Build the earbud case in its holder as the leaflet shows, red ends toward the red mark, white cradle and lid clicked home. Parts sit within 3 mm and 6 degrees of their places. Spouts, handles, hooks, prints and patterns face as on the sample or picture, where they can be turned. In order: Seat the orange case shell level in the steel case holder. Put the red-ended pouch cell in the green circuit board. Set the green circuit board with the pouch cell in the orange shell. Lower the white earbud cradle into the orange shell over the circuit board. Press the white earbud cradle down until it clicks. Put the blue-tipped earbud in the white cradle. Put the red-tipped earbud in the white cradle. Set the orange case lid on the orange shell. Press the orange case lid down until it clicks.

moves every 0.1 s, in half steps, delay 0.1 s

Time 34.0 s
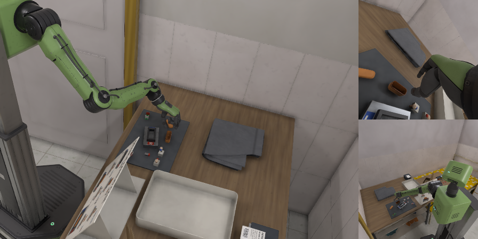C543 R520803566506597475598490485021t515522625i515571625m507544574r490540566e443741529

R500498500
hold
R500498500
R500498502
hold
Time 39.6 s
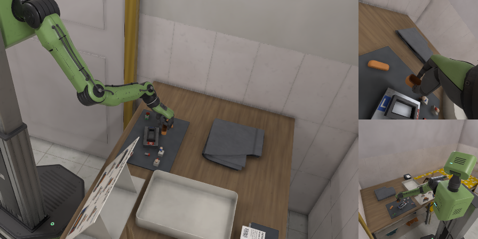C543 R510807569502599484600497493010t515529624i516564625m507544566r490541559e435734526

R445498498499490504500
R459508499501492504500
R474516498
R488514499502498502500
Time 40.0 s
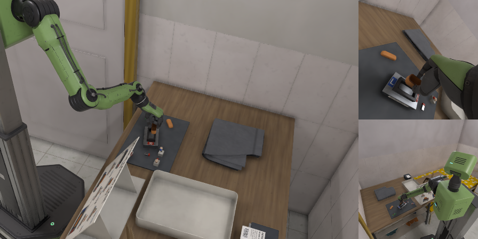C543 R499807568502599485600498499010t515529624i516564625m507544566r490541559e431733520

R496506501
hold
hold
hold
hold
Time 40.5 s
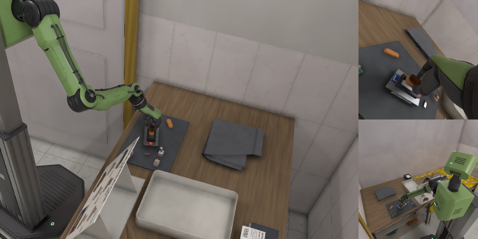C543 R498809568501599485600499500010t515529624i516564625m507544566r490541559e431734520

hold
R498502500
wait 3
R500504502
R500516502e500514502
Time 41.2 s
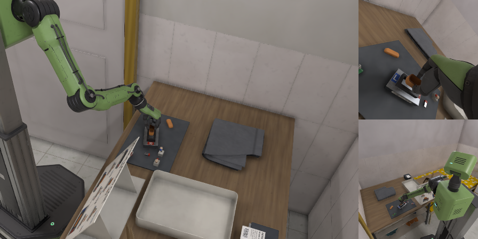C543 R498809568500599485600499500010t515529624i516564625m507544566r490541559e430734520

R500528502e500528500
R500530500e500530498
R500518500
Rt502503500
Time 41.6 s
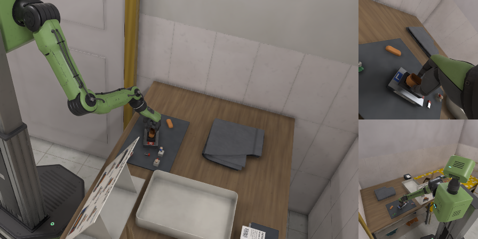C543 R498814568501599485600499500009t514531623i515566626m507544566r490541559e431739520

hold
hold
Rt502502500
Rt501501500i500496499
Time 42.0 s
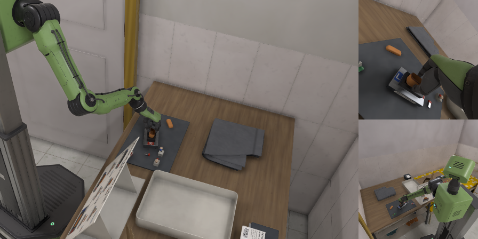C543 R498814568501599485600499500009t515531624i515567626m507544566r490541559e431739520

Rt500500499i500501500
Rt500498500i500501500
Rt500497500i500502500
Rt500496501i500503500
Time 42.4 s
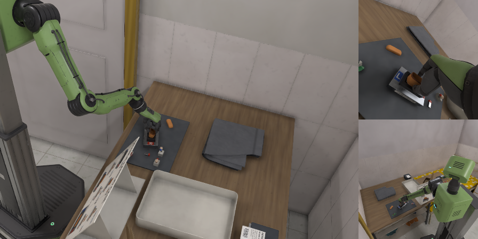C543 R498815568500599485600499500012t515530624i515569626m507544566r490541559e430739520

Rt500497500
Rt500497500i500501500
Ri500499500m500500504r500499503
Rt500498500m500500506r500499505
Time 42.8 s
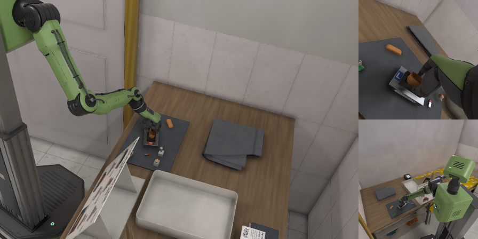C543 R498815568500599485600500500016t514526624i515571626m507544567r490541560e430739520

hold
hold
R496500501500500500500r500500501
R494500501
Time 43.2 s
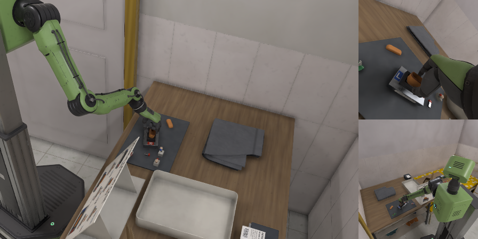C543 R498815568500599485600500500017t514525624i515571626m507544572r490540564e430739520

R494500501
R496500499i500498499
hold
Ri501497499
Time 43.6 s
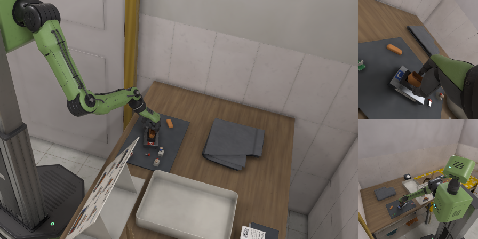C543 R497815568500599485600500500018t514525624i515572626m507544572r490540564e430739520

Ri501497499
Ri501496500
Ri500496500
Rt501501501i499500500m499500502r500500502
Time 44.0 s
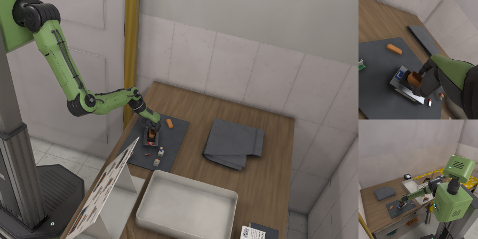C543 R497815568500599485600500500018t514525624i515572626m507544572r490540564e430739520

R500494500t501503500i500496499r500500501
R504488501500500498500t501504499i501495499m500500498r500500498
R504490501t501505499i501494499
Rm500500497r500500497
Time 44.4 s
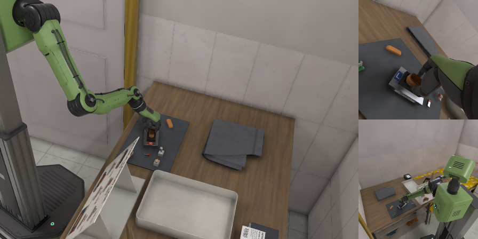C543 R498813568501599486600499500011t515529623i516567625m506544571r490540563e431738519

Rt500502500i500497500m500500497r500500497
Rt499501501i499499501m500500504r500500503
Rt499498501i499502501
Rt500502499i500498499m500500502r500500502
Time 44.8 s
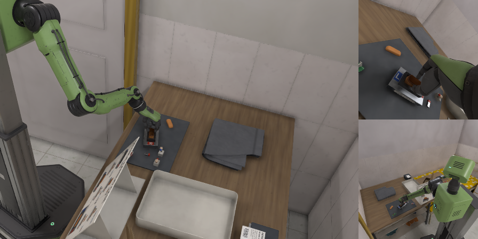C543 R498813568501599486600499500010t515530624i515567625m506543573r490540565e431738519

Rt501506499i501494499m500500497r500501498
Rr500500497
Rm500500497r500500497
Rt500504499m500500497r500500497
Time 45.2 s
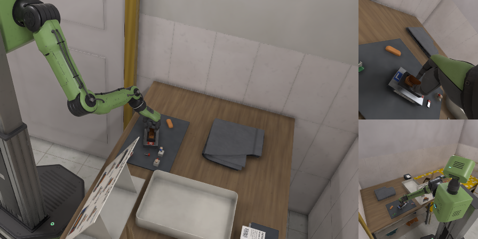C543 R498813568501599486600499500008t515531624i516565625m506544570r490540562e431738519

Rm500500497
R500500500r500501498
Rt500503499i500497499
Rt500501500i500499500m500500501r500500501
Rt500499500i500501500
Rt500498500i500502500
Rt500497500i500503500
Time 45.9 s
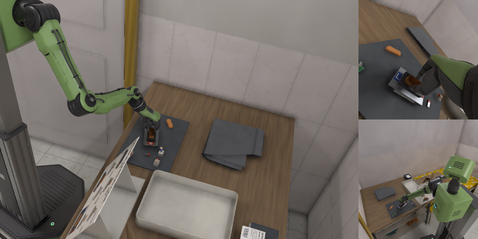C543 R498813568501599486600499500010t515530624i516567625m507544568r490541561e431738519

Rt500496500i500504500
Rt500495500m500500502r500499501
Ri500501500m500500504r500499503
R498498498t500497500m500500504r500499504
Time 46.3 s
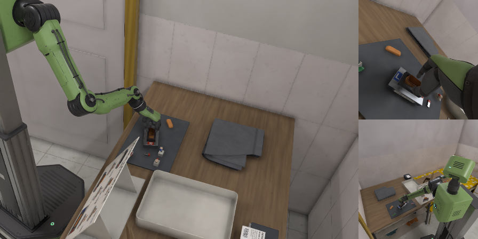C543 R498813568501599486600499500017t515525624i516570625m507543570r490540562e431738519

R499488487503502497500m500500504
R498480471506502493500i499501500r500500502
R495492446512506492500
R492508423515508495500
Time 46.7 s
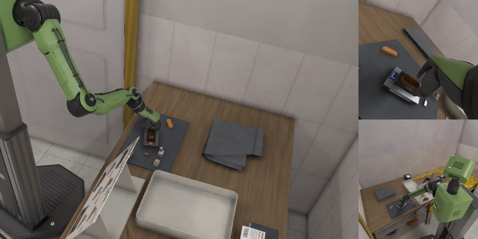C543 R497811562505599490600495497018t515524624i515571625m507543574r490540565e431732511

R491516410517510498500t500499500r500500501
R493516410516508501500
R495518419514506503500
R495518436511504504500
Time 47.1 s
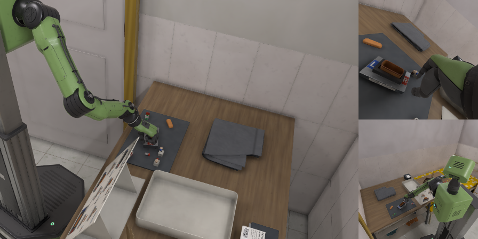C543 R496814544504600501600496491019t515523624i515571625m507543574r490540566e433720500

R497520458509506504500
R496520479510506502500
R497514493506504501500
hold
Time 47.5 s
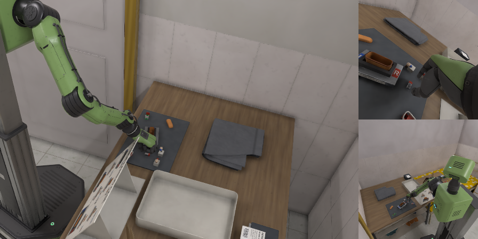C543 R495818538502600508599499487019t515523624i515571625m507543574r490540566e432720499

hold
hold
R503500507506500499500
R505504513512500501500
R505518513512500501500
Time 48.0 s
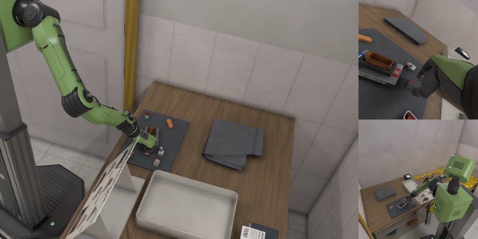C543 R496818539502599511599499487019t515523624i515571625m507543574r490540566e432720499

R502532509508502500500
R502534502504502501500
R500524502
R500512500
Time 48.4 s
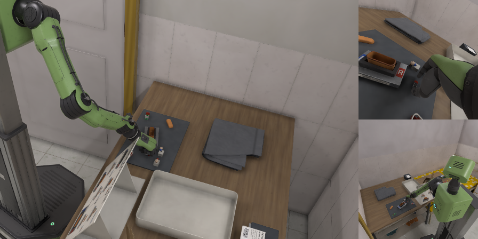C543 R496824541502599516599500486019t515523624i515571625m507543574r490540566e429727503

hold
R500500500
Rt500504500i500496500
Ri500495500
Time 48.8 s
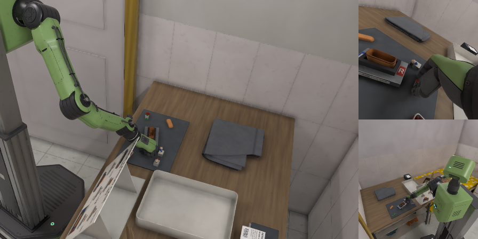C543 R496825541502599516599500486018t515524624i515571626m507543574r490540566e428727503

Rt500504500i500494500
Rt500504500i500494500
Ri500493500
Rt500503500i501493499
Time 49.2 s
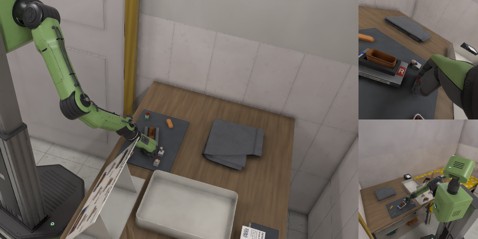C543 R496825541502599516599500486011t515528624i515566626m507543574r490540566e428727503

Rt500499500i500496499
Rt501505499i501494498m500500499r500501499
Rt501507498i501494498m500500497r500500497
hold
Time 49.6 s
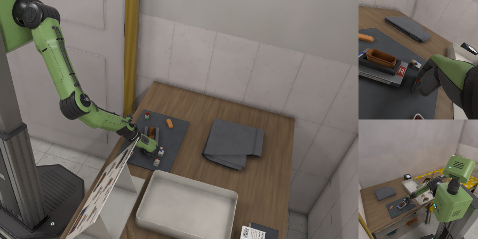C543 R496825541502599516599500486010t515528624i515563625m507544573r490540565e428727503

Rm500500497r500500497
Rt501505499i501494499m500500497r500500497
Rm500500497
R500498500500498500500t500505499m500500497r500501498
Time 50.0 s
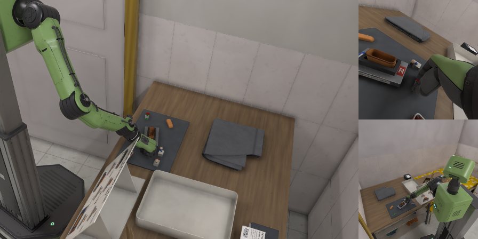C543 R496825541502599516599500486010t515528624i515563626m507544569r490540561e428727503

R501484506500492498500
R501468516500482498500
R497452534503472497500
R495442550507466497500t501507499m500500499r500501499
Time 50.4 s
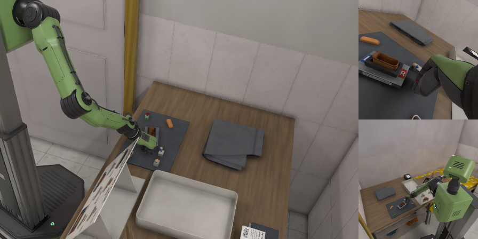C543 R496819544501599517600499499010t515528624i516563626m507544567r490541560e431721500

R494438558507464497500
R494440558504462499500
R496440558504460499500
R496442558504460499500
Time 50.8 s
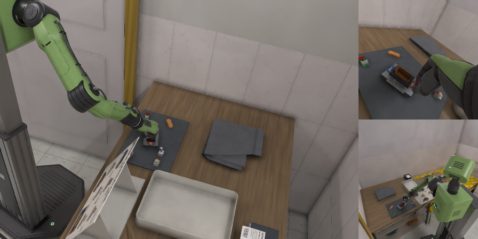C543 R495806557497598520596497527010t515528624i515563626m507544566r490542559e441709498

R496444558502462498500
R496446558500462500500
R498446559500460500500
R498448559500460500500
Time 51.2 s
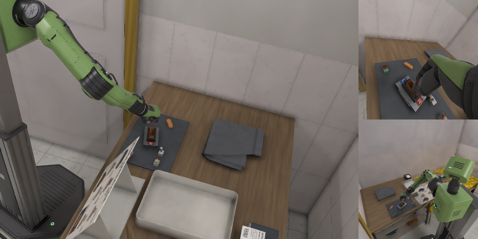C543 R494794570492598519585497553010t515528624i515563626m507544566r490542559e452696503

R498448559500460500500
R496448558500462500500
R497446561500462500500
R497444563500460500500
